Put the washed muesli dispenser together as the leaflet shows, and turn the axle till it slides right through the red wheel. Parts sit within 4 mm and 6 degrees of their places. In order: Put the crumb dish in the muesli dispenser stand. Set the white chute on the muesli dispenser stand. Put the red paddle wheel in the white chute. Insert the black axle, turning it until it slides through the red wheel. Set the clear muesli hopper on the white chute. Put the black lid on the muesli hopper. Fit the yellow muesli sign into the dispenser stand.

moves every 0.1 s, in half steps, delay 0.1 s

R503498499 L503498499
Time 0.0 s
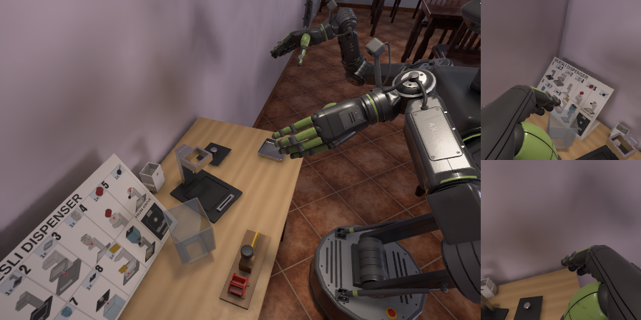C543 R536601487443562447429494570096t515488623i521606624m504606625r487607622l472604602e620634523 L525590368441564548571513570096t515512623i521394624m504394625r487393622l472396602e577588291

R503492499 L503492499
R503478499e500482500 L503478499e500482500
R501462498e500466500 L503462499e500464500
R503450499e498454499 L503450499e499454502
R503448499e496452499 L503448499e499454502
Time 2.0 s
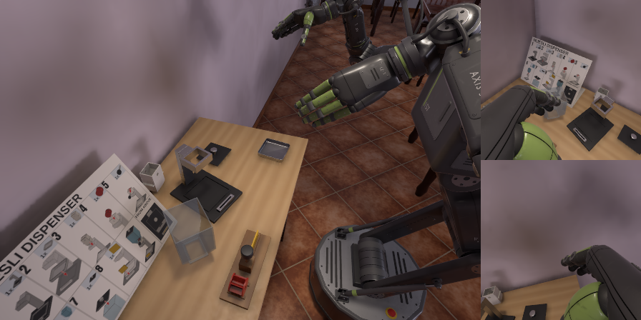C543 R536584487443563447428494570096t515488623i521606624m504606625r487607622l472604602e620617523 L543574375480578559589490545096t515512623i521394624m504394625r487393622l472396602e579569290

L593500530497534466500
L593500530497534466500e494484508
L590502528499534466500e496484509
L582502522498534467500
L572502518497532469500
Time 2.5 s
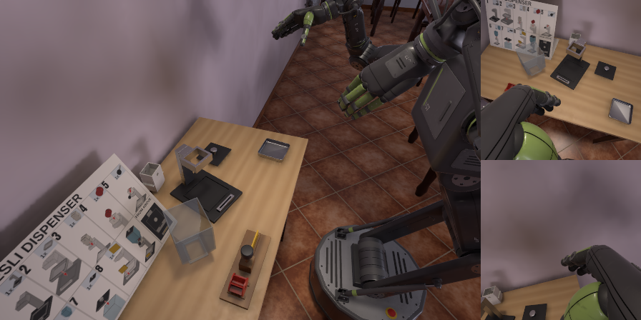C543 R536584487443563447428494570096t515488623i521606624m504606625r487607622l472604602e620616523 L567575382519580557592465519096t515512623i521394624m504394625r487393622l472396602e578565292

L557504512498528472500
L543504508499524477500
L524500504500514486500
L509498501
hold
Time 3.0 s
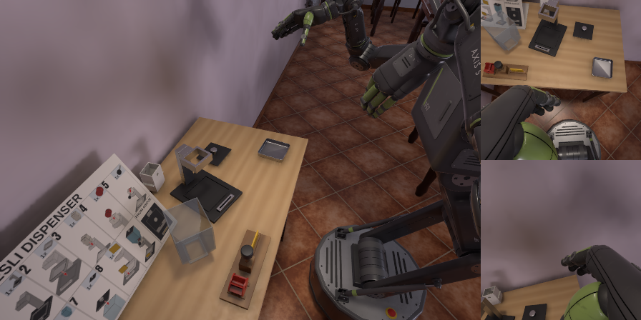C543 R536584487443563447428494570096t515488623i521606624m504606625r487607622l472604602e620616523 L579576385545574549585447501096t515512623i521394624m504394625r487393622l472396602e576565295

hold
hold
hold
L504498498
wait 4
Li501500500r500508501l500501501
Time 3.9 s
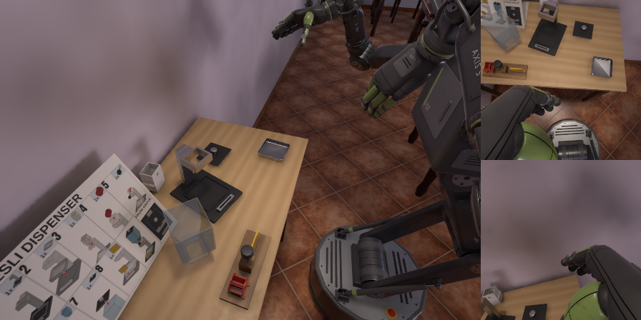C543 R536584487443563447429494570096t515488623i521606624m504606625r487607622l472604602e620616523 L580576385545574549585447502096t515512623i521394624m504394625r487393622l472396602e576565294

Li502500500m501500500r500538496l502520507
Li502500500m502500500r502563471l505552498
Lr502553450l507562471
Lr502526452l505541452
Lr501505473l502514462
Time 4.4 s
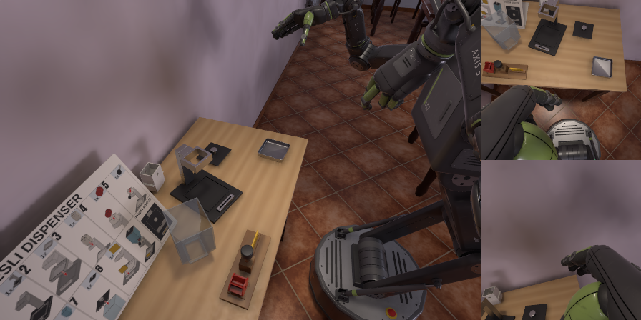C543 R536584487443563447429494570096t515488623i521606624m504606625r487607622l472604602e620616523 L580576385545574549585447502096t515512623i523394624m506394625r489460576l479462578e576565294

Ll500500483
hold
Lr500500499l500499498 B501502496
Lr500499499l501499499 B505508486
Ll501500499 B510516471
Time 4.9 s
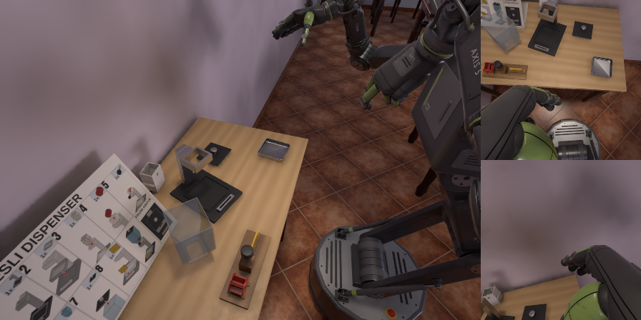C543 R537584489442562448430494571096t515488623i521606624m504606625r487607622l472604602e621616522 L579576385546575548585448500096t515512623i523394624m506394625r490460567l478461560e573565295

B516524456
Ll500500499 B521530444
B524535436
B526537431
B527538429
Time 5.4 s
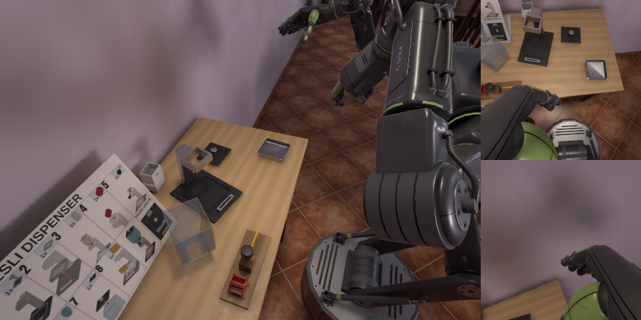C543 R542584497432563461446494584096t515488623i521606624m504606625r487607622l472604602e632616513 L561576387555574538583447482096t515512623i523394624m506394625r490460566l479461560e537565301

B526536431
B523532438
B519528447
B514522459
B509514473
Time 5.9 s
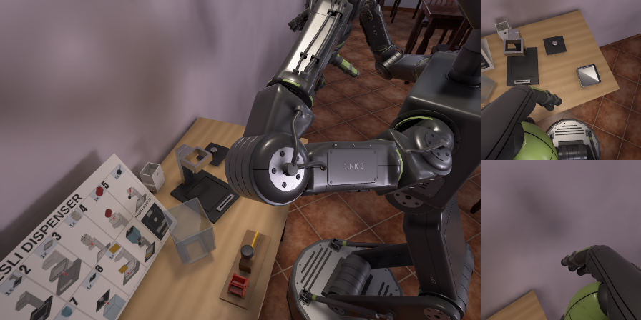C543 R549584506426563477466494594096t515488623i521606624m504606625r487607622l472604602e642616501 L543576395563574525577447464096t515512623i523394624m506394625r490460566l479461560e502565316

B504506488
hold
hold
hold
R497498498 L498500499500500500500
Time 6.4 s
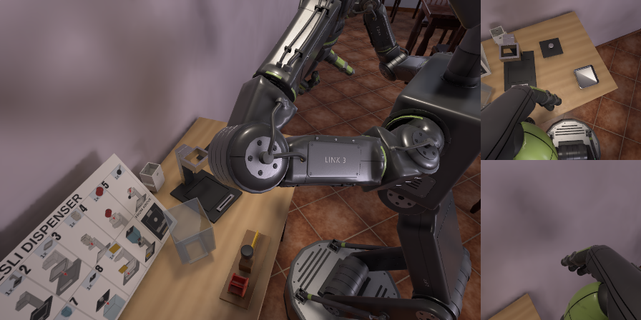C543 R552584508425562479468494595096t515488623i521606624m504606625r487607622l472604602e642616500 L544576396563574523576448463096t515512623i523394624m506394625r490460566l479461560e499565317

hold
hold
L501498498
hold
hold
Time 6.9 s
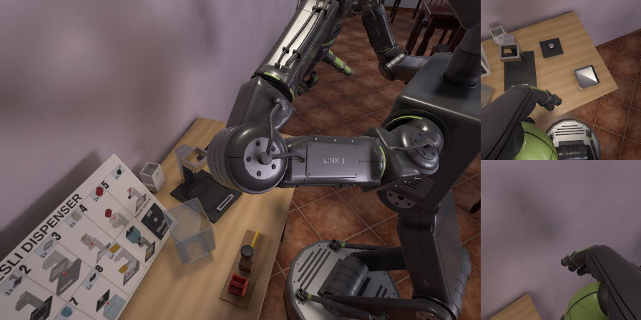C543 R551584507425563479468494595096t515488623i521606624m504606625r487607622l472604602e642616500 L543576396563574523576447463096t515512623i523394624m506394625r490460566l479461560e499565318

L489518512508516503500t500496501i500506501m500505500
L476540527516534509500t500488501i500515501m500512500
L468558536521542512500i501514501m500512500
L467566541525544513500t500487500i501511500m500512500
L468572546529546515500t500488500i500511500m500512500
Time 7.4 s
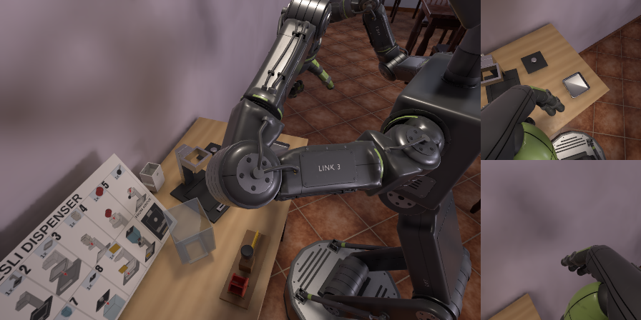C543 R551584508425563479468494595096t515488623i521606624m504606625r487607622l472604602e642616500 L537586403563576517567458439079t515501624i524409626m506406625r490460566l479461559e497573316

L469576552529544518500t500487500i500511500m500512500
L472584556528542519500t500487500i500511500m500512500
L473588557528542519500t500488500i500512500m500512500
L476590556528540519500t500490500i500512500m500512500e494546515
L479592556530536520500t500491500i500506500m500507500
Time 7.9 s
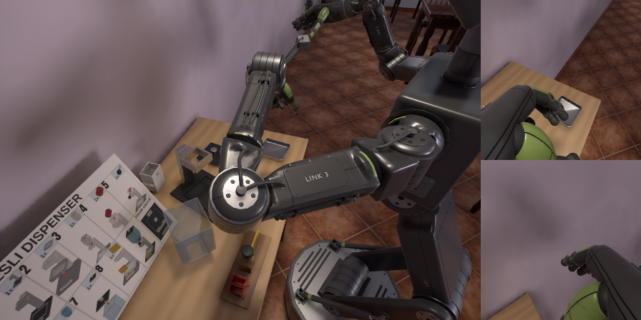C543 R551584507425563479468494595096t515488623i521606624m504606625r487607622l472604602e642616500 L528611419555583512536490407038t515481624i524429626m506426625r490460566l479461559e495591318

L482592555529534522500t500498500i500504500m500505500
L486592556527534524500t500497500m500503500
L489594555526532523500t500501500m500501500
L493596553525530524500t501490498i499506498m500504498r500500499l500500499
L497596551525530527500t500497500i500500499m501501500r500501500l501500500
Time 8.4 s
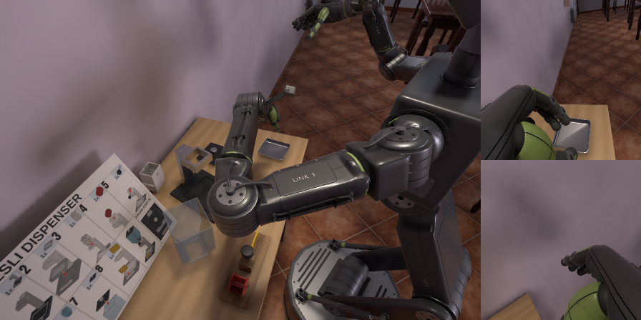C543 R551584507425563479468494595096t515488623i521606624m504606625r487607622l472604602e642616500 L523637435541589518505517402027t515475624i524434625m506432625r490460566l479461559e494605327

L499596550525530527500t500492498i500504499m500504499r500500499l500500499e506552545
L502594547522528527500t499503501i500497501m500499501r500500501l500500501
L505588542521526526500t500502501i500498501
L510580536519524525500
L511570530516522526500t500501500
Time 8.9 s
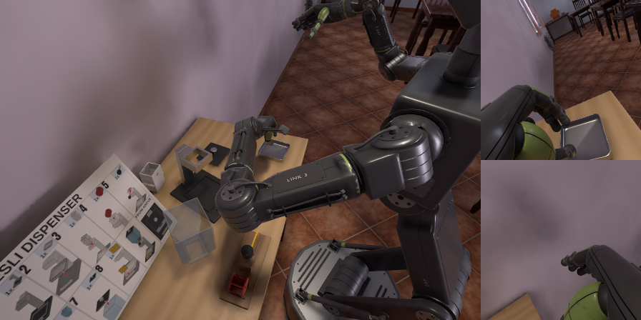C543 R551584508425563479468494595096t515488623i521606624m504606625r487607622l472604602e642616500 L523663448525593527473534410025t515473624i523433625m506433625r490460567l478461560e497620338

L510558524513518523500
L509548518510514517500
L506526509506508509500
L503506502502504504500
hold
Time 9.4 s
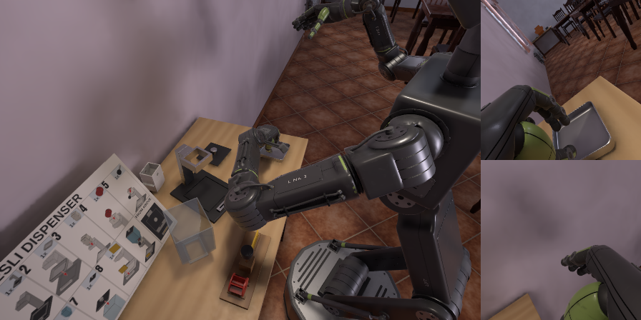C543 R551584508425562479468494595096t515488623i521606624m504606625r487607622l472604602e642616500 L524673453516593532459536416026t515473624i523433625m506433625r490460567l478461560e500627343

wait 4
L499496497
hold
hold
hold
L499516497t500496499i500502499m500502499r500500499l500500499
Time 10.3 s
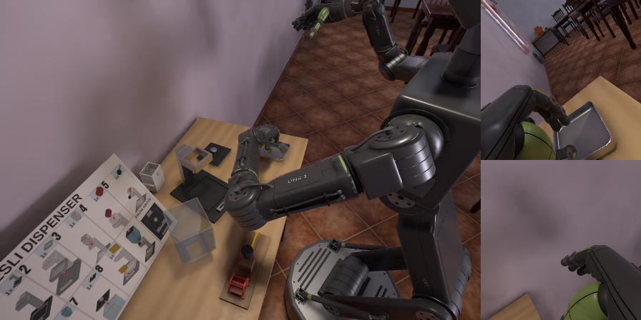C543 R551584508425562479468494595096t515488623i521606624m504606625r487607622l472604602e642616500 L524673453516593532459536416026t515473624i523433625m506433625r490460567l478461560e500627343

L497532498502498501500t501484496i499508498m500508497r500500497l501500498
L495540497t500494499i500503499m500503499r500500499l501500499
L495540497502496501500t502483494i499509497m500508497r500500498l500500498
L497536498t500500501i500500501m500500501r500500501l500500501
L499532497503498499500t501489497i499505499m500506499r500499498l500500499
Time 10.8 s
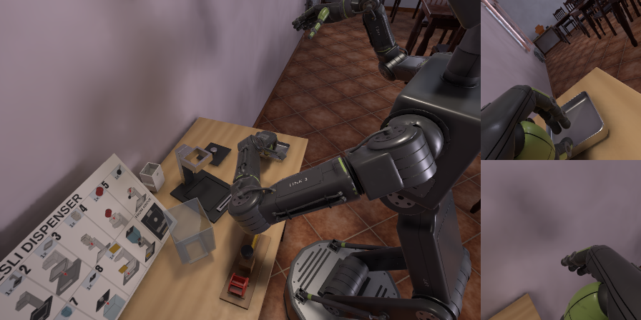C543 R551584508425563479468494595096t515488623i521606624m504606625r487607622l472604602e642616500 L523683453515593533460536416003t516459620i523441623m506440623r490460564l479461558e503632343

L501524498t499513504i501494502m500495502r500500502l500500502
L501520498t499515504m500495502
L504516498t498522506
Lt499509502m500498501
hold
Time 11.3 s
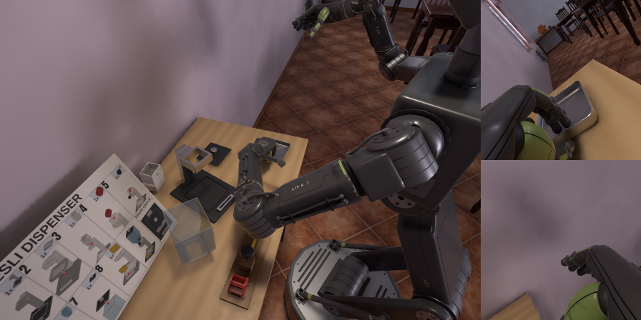C543 R551584508425563479468494595096t515488623i521606624m504606625r487607622l472604602e642616500 L523687453515593534461538416017t516468624i524436625m506436625r490460566l478461560e505635344

hold
L501502498t499499501i500504500m500505500
L502500501t499498501
L502502504t499497501i500504500m500505500
L502504504t500496500i500504500m500505500
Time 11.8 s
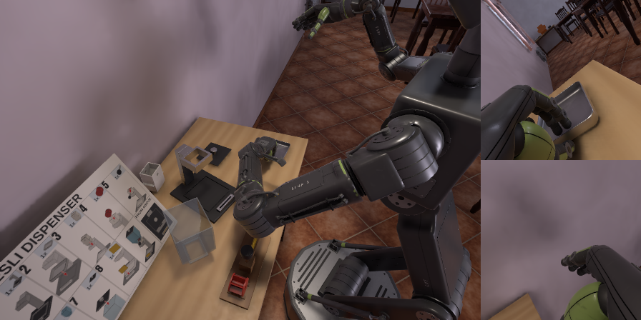C543 R551584507425563479468494595096t515488623i521606624m504606625r487607622l472604602e642616500 L523687454515593534461537416010t515465624i524439625m506440625r490460566l478461560e505635344

Lt500496500i500504500m500505500
Lt499502500i500504500m500505500
Li500505500m500505500
Lm500501499
Li500505500
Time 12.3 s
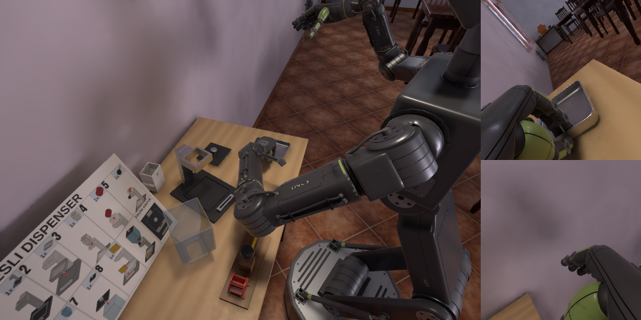C543 R551584508425562479468494595096t515488623i521606624m504606625r487607622l472604602e642616500 L523688454515593534461537416002t515463624i524445625m506446626r490460566l478461560e505635345

Lt500499500i500501500m500502499
Lt501495499i499502499m500505499r500500498l501500498
L502498497t501491498i499503498m500506498r500500497e496494502
L499486497t501491497i499504498m500506497l501500497
L496472495500496500500t501491497i499505498m499507497r500500497l501500497
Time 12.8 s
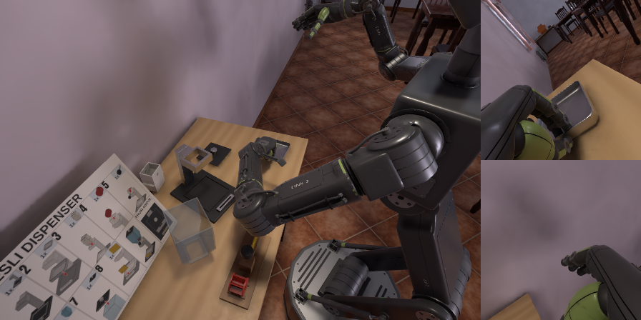C543 R551584508425562479468494595096t515488623i521606624m504606625r487607622l472604602e642616500 L523687454515593534461537416000t515461624i524447625m507447625r490460564l479461558e504634345

L479468478500486500500r500500497
L459472460500476500500r500500497l501500498
L446478444500470500500r500500497l500500498
L440480435500466500500
L440484428501464498500r500499497l500500498
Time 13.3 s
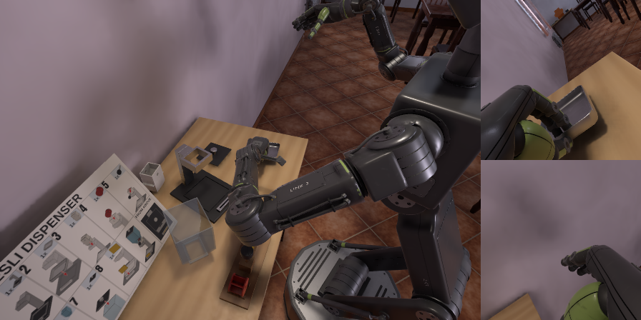C543 R551584507425562479468494595096t515488623i521606624m504606625r487607622l472604602e642616500 L511681443507593536481537409000t515461623i524447625m506447626r490460560l479461554e501626330

L443486424501464498500
L444488423500464500500
L447488422500462500500r499499498l500499499
L452490426500462500500
L454492430499464502500
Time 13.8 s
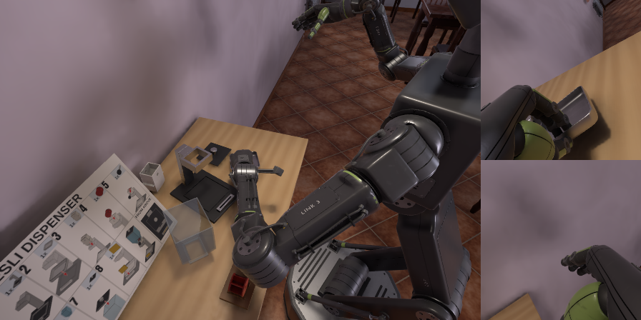C543 R551584507425562479468494595096t515488623i521606624m504606625r487607622l472604602e642616500 L495678422495593537513537408000t515461623i524447625m506447626r490459557l479460552e508625308

L459492433499464502500r500498499l500499499
L464492436500464500500
L469494442500464500500
L472492449500464500500
L476492454500462500500
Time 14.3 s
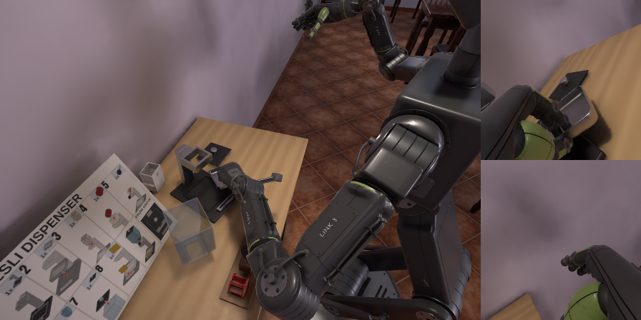C543 R551584507425563479468494595096t515488623i521606624m504606625r487607622l472604602e642616500 L485677405483593532543536418000t515461623i524446625m506447626r490457556l478459551e518627295

L481492458499462502500
L486494464499464502500
L489494470502464501500
L493494475500462500500
L496494481499466502500
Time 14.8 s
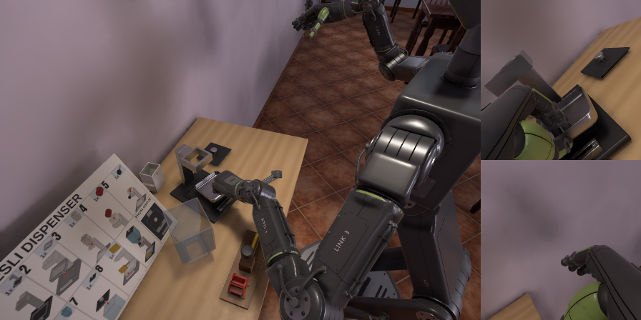C543 R551584507425563479468494595096t515488623i521606624m504606625r487607622l472604602e642616500 L480676395474593524570536438000t515461623i524446625m506447626r490457556l478459551e529636293

L500496490499480502500
hold
hold
Lm500508496l500499500
hold
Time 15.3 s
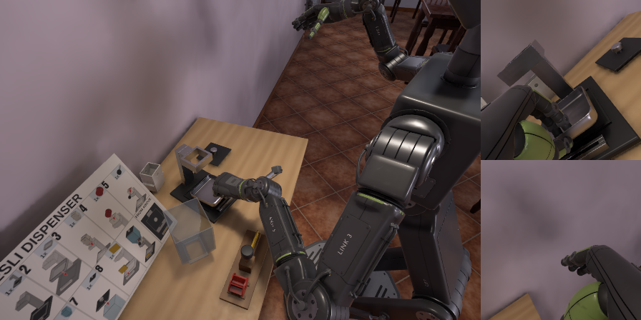C543 R551584507425563479468494595096t515488623i521606624m504606625r487607622l472604602e642616500 L480676394471593521575536444000t515461623i524446625m506448626r490457556l478459551e531639295

hold
hold
L503498499502498501500
hold
hold
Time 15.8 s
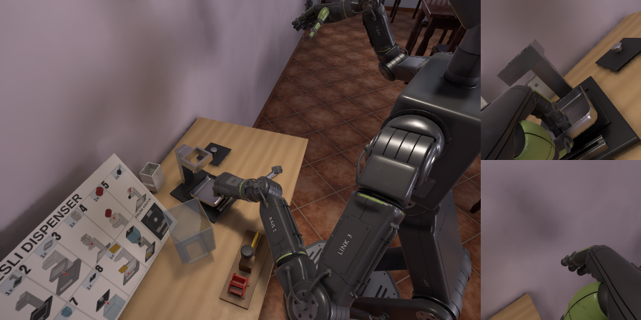C543 R551584507425563479468494595096t515488623i521606624m504606625r487607622l472604602e642616500 L480676394471593522575536445000t516462624i524446625m507448626r490457556l478458551e532640295

hold
L493500507499502504500
L484504513499504509500e491504513
L481508514500504510500
L482512512501506513500
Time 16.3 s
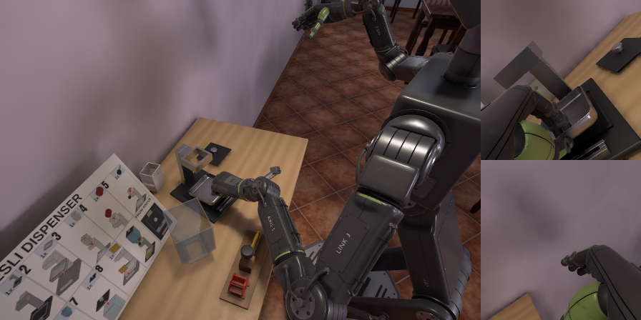C543 R551584507425563479468494595096t515488623i521606624m504606625r487607622l472604602e642616500 L477677396467592522572540443000t516462624i524447625m507448626r490457556l478458551e531641297

L487518508501506513500
L495520504499504512500
L500516500500502507500t500492497i499504498m498508495
L500508500
L500506500t500493498i499503499m499503499
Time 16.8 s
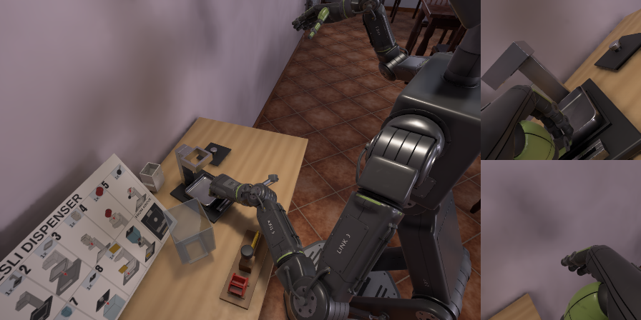C543 R551584507425563479468494595096t515488623i521606624m504606625r487607622l472604602e642616500 L474682398460589523567545441000t516459622i523449624m506452623r490457556l478458551e534644299

L501504503501500498500
L501506503504500498500
L497510501505500496500
L498512496504500498500t500498500i500502500m501501500
L499514497i500501500r500501502l501501501
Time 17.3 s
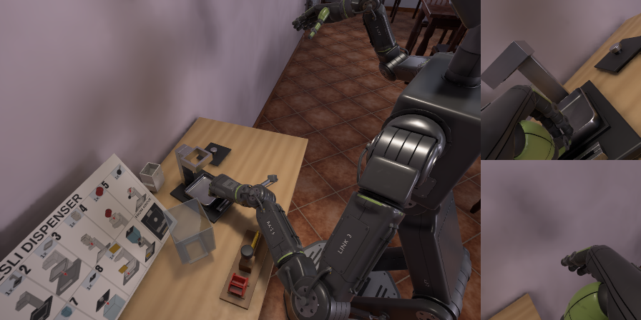C543 R551584507425562479468494595096t515488623i521606624m504606625r487607622l472604602e642616500 L474682399461588526567547442000t515458623i523449625m506451624r490457556l478458551e534645299

Ll501501502
Li500502499m500502499r500501503
hold
hold
L502500494501502498500
L503492492500506500500
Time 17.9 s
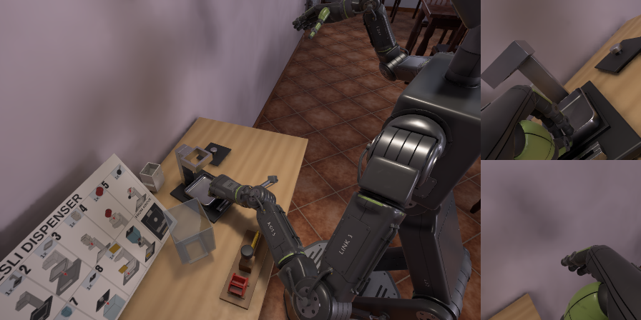C543 R551584507425562479468494595096t515488623i521606624m504606625r487607622l472604602e642616500 L474682399461588527567547442000t515460624i524449625m507450624r490458559l478459553e535645298

L502494494
L502500497t500495498i499503499m499504499
L502502501t500494498r500500499
L501502503501500498500t500493497i499504499m499505498r500499498l500500499
L499506502504500498500t501492497
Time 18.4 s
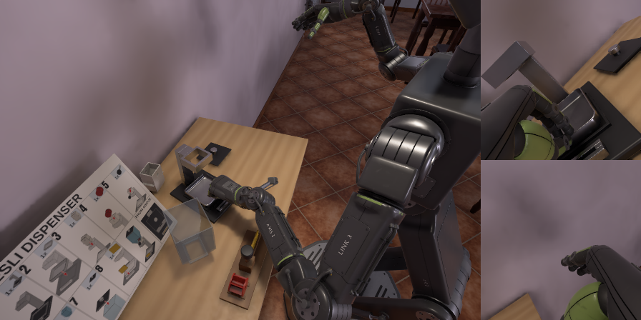C543 R551584507425563479468494595096t515488623i521606624m504606625r487607622l472604602e642616500 L474682398461588528565547440000t515459623i524449624m506451625r490458559l478459553e534644297

L499510502505500496500r500499498l500499498
L500512500505500496500
L500514500503500499500
L500514500
hold
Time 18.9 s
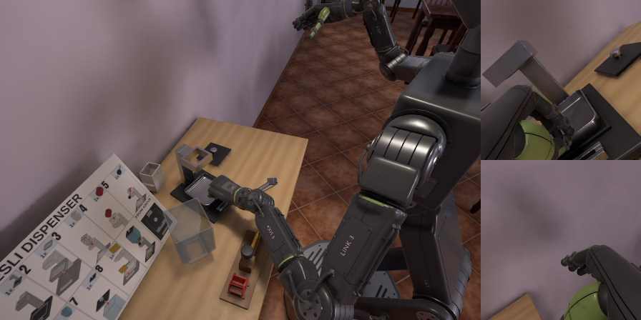C543 R551584507425562479468494595096t515488623i521606624m504606625r487607622l472604602e642616500 L474682399462587531565549442000t515459623i524450625m506452624r490457556l478458551e535644298

hold
L502500497501500496500
L503490495499502494500
L501492496
L501498498500502500500
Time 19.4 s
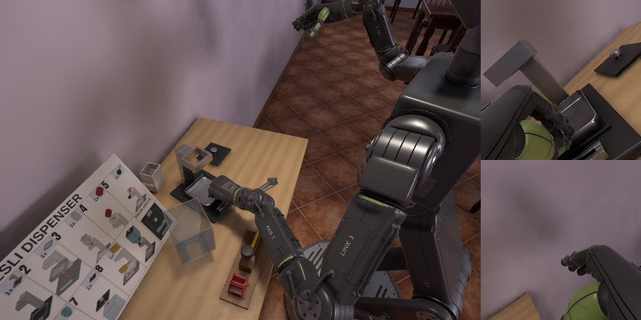C543 R551584508425563479468494595096t515488623i521606624m504606625r487607622l472604602e642616500 L474681398464588531565547441000t515458623i524450625m506452624r490457556l478458551e534642296

L502504501r499500499
L503504502501500498500
hold
hold
R501498498 L501498498
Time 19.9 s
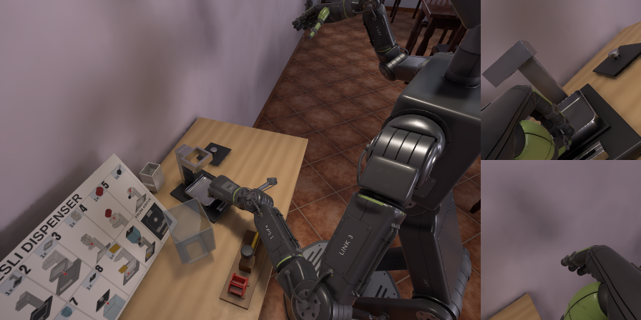C543 R551584507425563479468494595096t515488623i521606624m504606625r487607622l472604602e642616500 L474682398464588531565547441000t515458623i524450625m506452624r489457556l478458551e534643297

L501498498
hold
hold
hold
L500498500498494496500
L500496500495488494500t500495498i499501499m500502499r500500501l500501501
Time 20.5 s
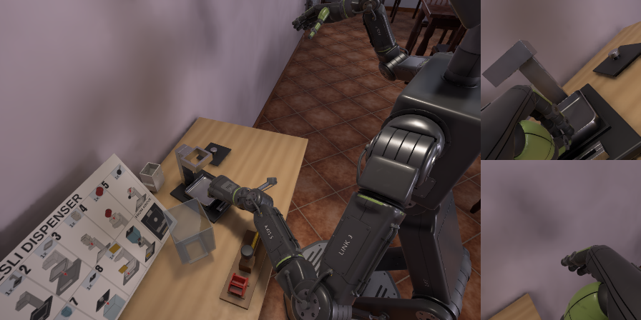C543 R551584507425563479468494595096t515488623i521606624m504606625r487607622l472604602e642616500 L474682398465588531566547441000t516458623i524450625m506452624r489457556l478458551e533643297

L502494501493486493500t500502500i500496500m500495500r500501504
L503494499494488491500t500508502i501491501m501489501r501502508l501503505
Lt500509502i500490501m500488501r500501505l501502505
L501498498498498499500
L501502498r500500502
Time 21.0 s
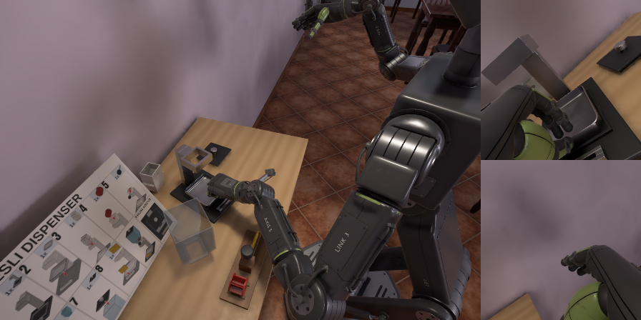C543 R551584507425563479468494595096t515488623i521606624m504606625r487607622l472604602e642616500 L475681398468592524574540446010t515465625i524440626m506441625r490459562l478461556e532644300

L501508498m500499500l500500502
L501510498r500500502
L503510499r500500502
L503510499l501500502
L501506498r500501501
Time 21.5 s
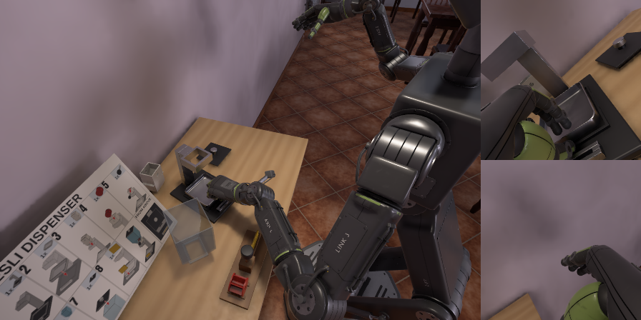C543 R551584507425563479468494595096t515488623i521606624m504606625r487607622l472604602e642616500 L475684398468592523574540446013t516467625i523438626m506439625r490459565l478461558e533645300

L501504498
Lt499502500
Lt499503500
hold
Lt500497500i500506500m500505500
hold
L499502497i500506500m500505500
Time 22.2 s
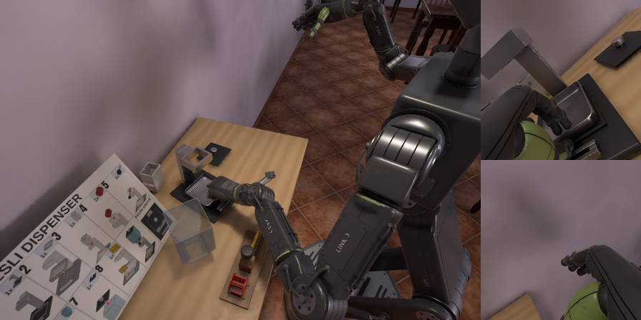C543 R551584507425563479468494595096t515488623i521606624m504606625r487607622l472604602e642616500 L475684398468592523574540446009t515465624i524441626m506441626r490460566l479461560e534646300

L499502497t500496500i500507499m500505499
Lt500496500m500505500
Lt500496500i500503500m500505500
Lt500498500m501500500
Lt500495498i499504498m500501498l500500499
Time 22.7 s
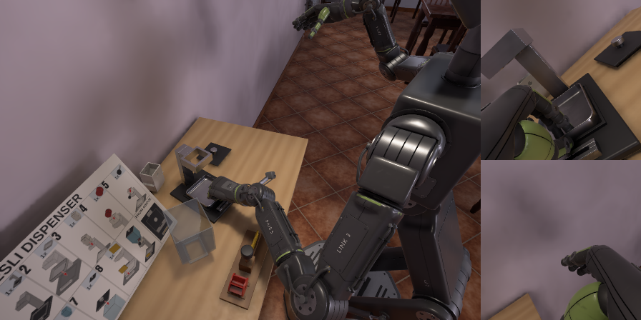C543 R551584507425562479468494595096t515488623i521606624m504606625r487607622l472604602e642616500 L475684398468592523574540446000t515462625i524447626m506447626r490460566l479461560e534645300

Lt501491496i498506497m500503497r500500497l500500497
Lt501491497m499504498l501500497
L498502499500500500500i499505498r500500497
Lr500500497l501499497
hold
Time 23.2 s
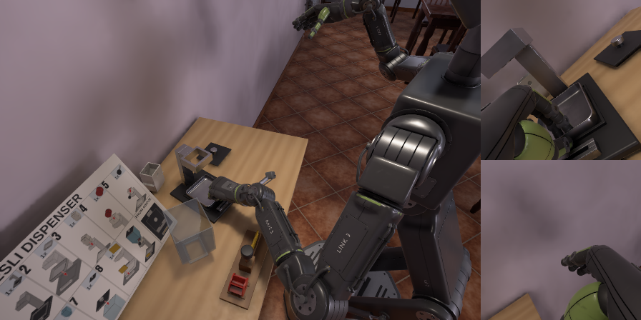C543 R551584507425562479468494595096t515488623i521606624m504606625r487607622l472604602e642616500 L475684398468592523574539446000t515461624i524447625m506447625r490460563l479461557e534645300

L500498500
Lr500499497l500500498
hold
hold
L501498498500500500500r500499498l500499498
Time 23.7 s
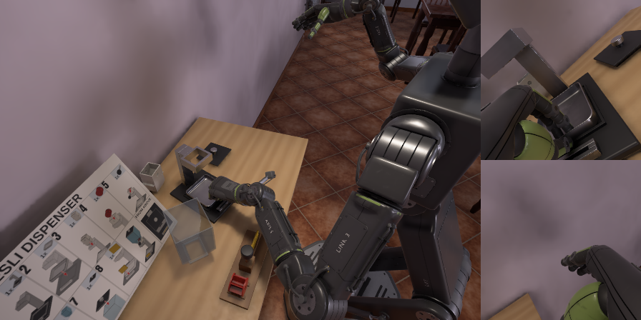C543 R551584507425563479468494595096t515488623i521606624m504606625r487607622l472604602e642616500 L475684398468592523574539446000t515462624i524447625m506447625r490459559l479460553e533645300

hold
hold
Lr499499499l500499499
hold
Lt501496499i499502499m500502499
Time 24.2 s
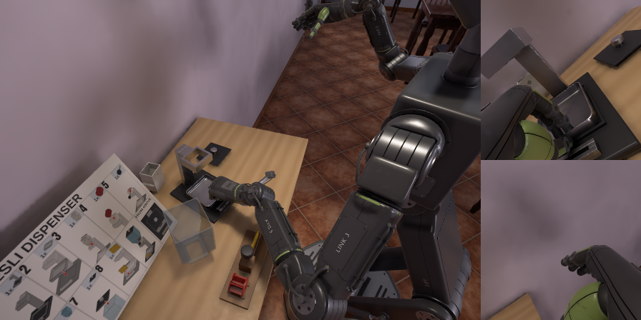C543 R551584507425563479468494595096t515488623i521606624m504606625r487607622l472604602e642616500 L475684398469592523575539446000t515461624i524447625m506447625r490458556l478458551e533645300

L498500499t500501500i500499500m500499500r501501501l500501501
L498502499t500503500i500498500m500498500
Lt500504500i500496500m500495500
Lt500512500i500487500m500489500r500500502l500500502
Lt500527500i500482500m500478500r500502503l501501504
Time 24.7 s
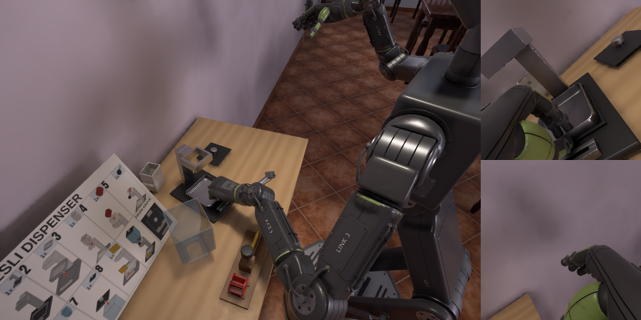C543 R551584507425563479468494595096t515488623i521606624m504606625r487607622l472604602e642616500 L475684398468592523574539446008t515464624i524442625m506441625r491459558l478459552e533645300

Lt500543498i500468500m500471500r499501506l501501503
L503504495500500500500t501551496i500470500m500471500l501502503
Lt500554493m500481500l501501503
L514516490t497551491r500500502
Lt497548490r500500502l500500502
